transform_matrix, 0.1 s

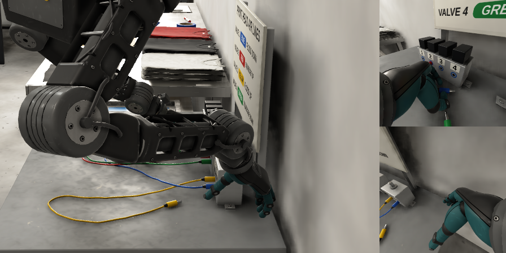R 241 -211 102, -3 53 -85, 90 -36 -26, 96, tips 15 -12 123, 21 106 124, 4 106 125, -13 107 122. L 511 289 6, 20 -51 -83, -93 -36 0, 10, tips 18 -29 107, 18 -65 108, 6 -43 74, -10 -40 66. Base. Camera -558 -1109 666, 57 76 -32, 80 -60 2
right matrix: 0.444 0.896 -0.030 0.241 0.766 -0.362 0.532 -0.211 0.465 -0.259 -0.847 0.102; gripper: 0.096; thumb: 0.015 -0.012 0.123; index: 0.021 0.106 0.124; middle: 0.004 0.106 0.125; ring: -0.013 0.107 0.122
left matrix: 0.299 -0.932 0.202 0.511 -0.779 -0.361 -0.513 0.289 0.551 -0.004 -0.834 0.006; gripper: 0.010; thumb: 0.018 -0.029 0.107; index: 0.018 -0.065 0.108; middle: 0.006 -0.043 0.074; ring: -0.010 -0.040 0.066
base: 0.000 0.000 0.000

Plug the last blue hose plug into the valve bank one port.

right matrix: 0.444 0.896 -0.030 0.241 0.766 -0.361 0.532 -0.211 0.466 -0.259 -0.846 0.102
left matrix: 0.294 -0.935 0.196 0.512 -0.782 -0.354 -0.513 0.286 0.550 -0.002 -0.835 -0.002; gripper: 0.011
